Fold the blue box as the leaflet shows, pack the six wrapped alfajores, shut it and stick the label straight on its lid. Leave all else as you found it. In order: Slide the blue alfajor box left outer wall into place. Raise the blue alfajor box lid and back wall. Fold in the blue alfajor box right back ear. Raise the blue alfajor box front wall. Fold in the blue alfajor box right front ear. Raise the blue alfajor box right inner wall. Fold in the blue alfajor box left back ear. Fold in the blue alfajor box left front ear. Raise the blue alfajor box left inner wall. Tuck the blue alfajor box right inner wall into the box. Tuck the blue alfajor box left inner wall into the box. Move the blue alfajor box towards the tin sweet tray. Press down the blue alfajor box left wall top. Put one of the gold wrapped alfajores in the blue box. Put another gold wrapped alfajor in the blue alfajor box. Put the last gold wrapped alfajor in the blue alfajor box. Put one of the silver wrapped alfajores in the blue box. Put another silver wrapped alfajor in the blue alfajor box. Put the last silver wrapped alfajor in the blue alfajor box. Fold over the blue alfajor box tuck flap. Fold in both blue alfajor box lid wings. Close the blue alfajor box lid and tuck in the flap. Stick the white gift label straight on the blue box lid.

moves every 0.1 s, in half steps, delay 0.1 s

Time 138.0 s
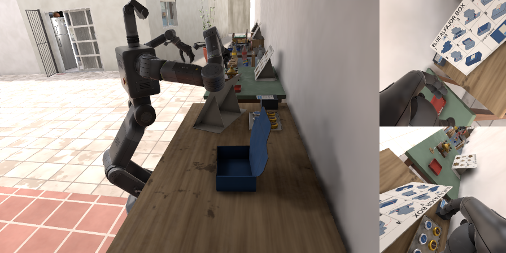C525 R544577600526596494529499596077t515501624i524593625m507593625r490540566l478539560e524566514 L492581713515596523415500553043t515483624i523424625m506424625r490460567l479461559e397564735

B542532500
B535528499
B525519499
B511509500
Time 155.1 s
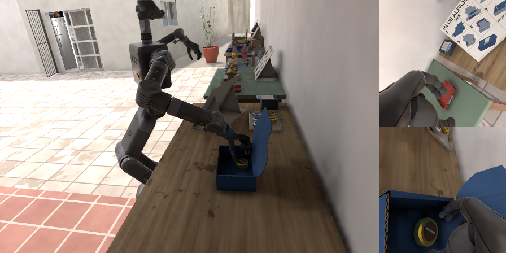C525 R548651488522594474578499563063t515508624i523586625m506587625r490540564l478540559e452573494 L505582737514596522415500553043t515483624i523424625m506424625r490460567l479461559e410564757

R495448558t500496500i500504500m500503500
R493464583501498502500e492458496
R490478598508494509500t500496500i500503500m500503500 Le496494501
R488486603515488519500
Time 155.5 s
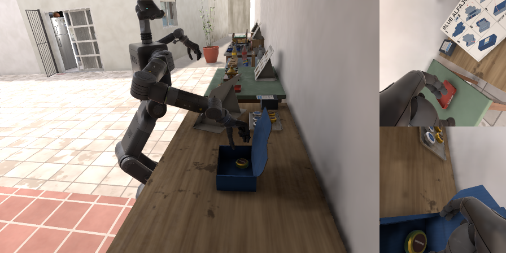C525 R547639497521594474578500563069t515505624i523589626m506589625r490540566l479539560e449563494 L505582737514596522415500553043t515483624i523424625m506424625r490460567l479461559e410564757

R489492594519482526500t500497500i500502500m500502500
R491494584520480530500
R495496583518478529500i500502500m500502500
R499496588517478527500t500499500
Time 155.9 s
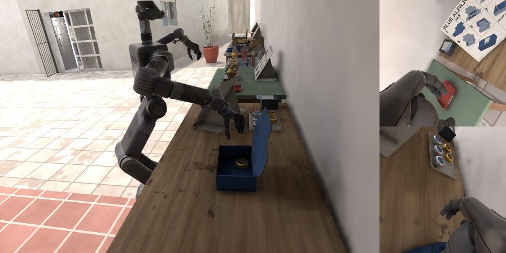C525 R544638516509599486571504571075t515502624i523592626m506591625r490540566l479539560e455560492 L505582738514596522415501553043t515483624i523424625m506424625r490460567l479461559e409563757

R507498592512482521500
R523498589506486511500
R546500579501488502500
R569500570499490496500
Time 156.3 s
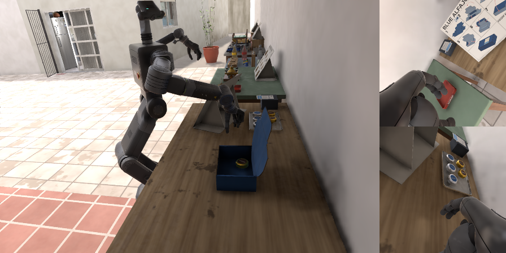C525 R545638533496600494561507579077t515501624i523593626m506593625r490540566l479539560e467559492 L505582737514596522415501553043t515483624i523424625m506424625r490460567l479461559e409563757

R590502561498492494500
R604504555497494493500
R610504550497494493500
R610504547497494490500
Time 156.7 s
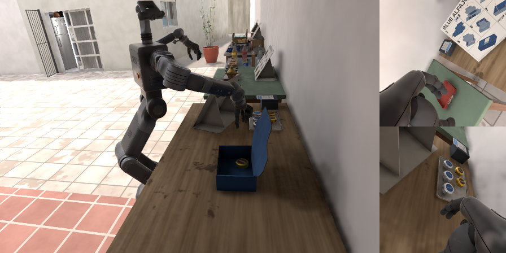C525 R561638545500600493556506583077t515501624i523593626m506593625r490540566l479539560e487558495 L505582737514596522415501553043t515483624i523424625m506424625r490460567l479461559e409563757

R610502547497494490500
R609504548496496488500e598496552
R605504554496494488500e592494559
R599504559494494487500e590498566
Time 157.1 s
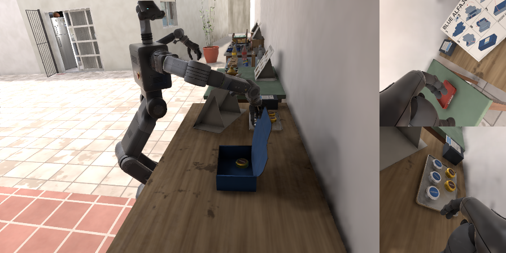C525 R582639555506599491553505585077t515501624i523593626m506593625r490540566l479539560e507558504 L505582738514596522415500553043t515483624i523424625m506424625r490460567l479461559e409563757

R586506572494490487500e581502568
R572506583495488484500
R561508595496486483500
R552508602496484480500
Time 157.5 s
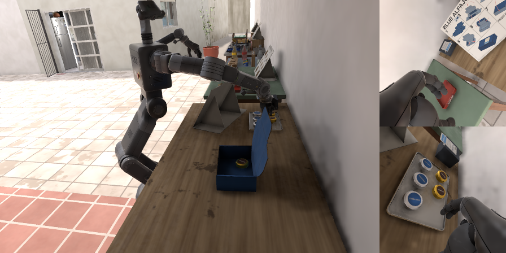C525 R600641568515598488548504588077t515501624i523593626m506593625r490540566l479539560e523558517 L505582738514597522415500553043t515483624i523424625m506424625r490460567l479461559e409563757

R547510606496484480500
R543512604495486481500
R540516597496490485500e545512577
R534518580498494491500e539516574
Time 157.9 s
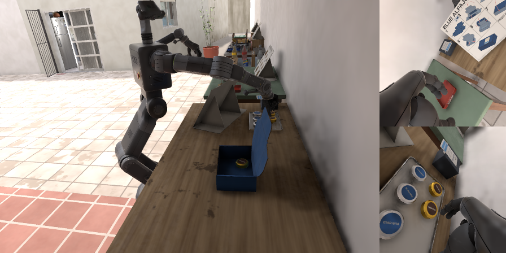C525 R611643588528595487539501592077t515501624i523593626m506593625r490540566l479539560e534561531 L505582738514597522415500553043t515483624i523424625m506424625r490460567l479461559e409563757

R528524563e529524564
R523532548e520530556
R516526533
R507514515
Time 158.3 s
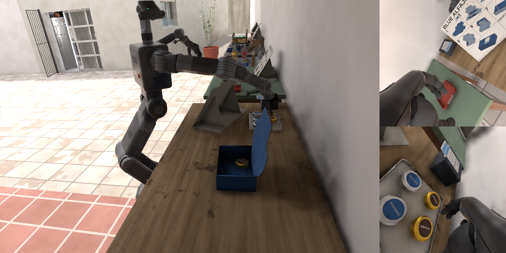C525 R617648602531594487537501593077t515501624i523593626m506593625r490540566l479539560e540566545 L505582738514597522415500553043t515483624i523424625m506424625r490460567l479461559e409563757

hold
hold
hold
hold
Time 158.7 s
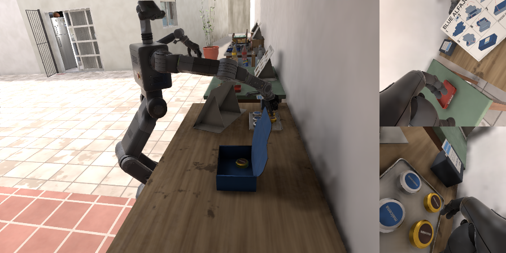C525 R618650604531594487537500593077t515501624i523593626m506593625r490540566l479539560e540567547 L505582738514597522415500553043t515483624i523424625m506424625r490460567l479461559e409563757

hold
R496498498
hold
hold
hold
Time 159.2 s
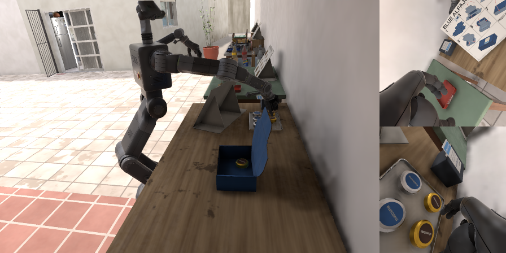C525 R618650604532594487537500593077t515501624i523593626m506593625r490540566l479539560e540567547 L505582738514597522415500553043t515483624i523424625m506424625r490460567l479461559e409563757

R499522498
R499546498t500502500i500498500m500498500
R499556498t500504500i500499500l500500499
R500544500t500502500i500499500m500498500
R499528498t500501500
